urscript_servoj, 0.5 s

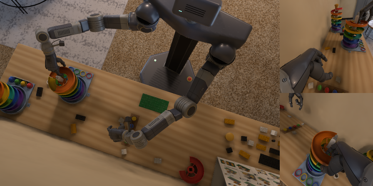R joints 64 77 -45 37 86 -93 -49, 516 -533 977, -8 25 -96, 92 39 3, 27, tips 15 18 124, 15 76 125, 7 45 63, -11 43 56, -22 41 51. L joints -6 79 -38 26 74 -75 -16, 639 -87 977, -35 -30 -89, -70 72 3, 27, tips 15 -17 125, 15 -76 126, 6 -43 74, -10 -40 66, -22 -39 60. Torso joints 548. Base. Camera 646 75 2250, -18 -11 -98, -50 86 0
servoj([1.1201, 1.3434, -0.7900, 0.6545, 1.4987, -1.6300, -0.8619]) # right
rq_move(182) # right
set_thumb([0.015, 0.018, 0.124]) # right
set_index([0.015, 0.076, 0.125]) # right
set_middle([0.007, 0.045, 0.063]) # right
set_ring([-0.011, 0.043, 0.056]) # right
set_little([-0.022, 0.041, 0.051]) # right
servoj([-0.1099, 1.3749, -0.6679, 0.4558, 1.2931, -1.3039, -0.2776]) # left
rq_move(183) # left
set_thumb([0.015, -0.017, 0.125]) # left
set_index([0.015, -0.076, 0.126]) # left
set_middle([0.006, -0.043, 0.074]) # left
set_ring([-0.010, -0.040, 0.066]) # left
set_little([-0.022, -0.039, 0.060]) # left
set_torso([0.548])
set_base([0.000, 0.000, 0.0000])

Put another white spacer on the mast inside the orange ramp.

servoj([1.2259, 1.3707, -0.7867, 0.8339, 1.5660, -1.7422, -0.7525]) # right
set_thumb([0.015, 0.017, 0.124]) # right
set_middle([0.007, 0.043, 0.073]) # right
set_ring([-0.011, 0.041, 0.063]) # right
set_little([-0.021, 0.039, 0.058]) # right
servoj([-0.1102, 1.3771, -0.6676, 0.4546, 1.2935, -1.3052, -0.2772]) # left
set_index([0.015, -0.075, 0.126]) # left
set_little([-0.021, -0.039, 0.060]) # left
set_torso([0.547])
